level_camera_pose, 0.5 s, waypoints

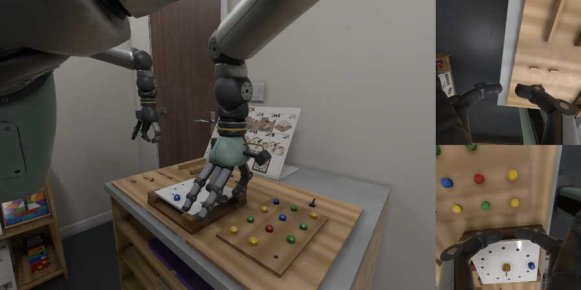R 27 220 424, -1 100 0, -72 -1 -69, 18, tips 0 -19 129, 23 101 131, 0 17 131, -23 101 130. L -271 176 826, 0 100 -1, 75 -1 -66, 18, tips 0 19 129, 23 -103 129, 0 -17 130, -23 -102 129. Base. Camera 303, 0 22 98, 100 0 0
R507555356499600500428499431018t500500500i500500500m500500500r500500500 L432544457500600499575499434018t500500500i500500500m500500500r500500500 B500500500

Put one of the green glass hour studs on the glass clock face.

R535563342499600500456499410018i500502498r500501499 Lm500501500
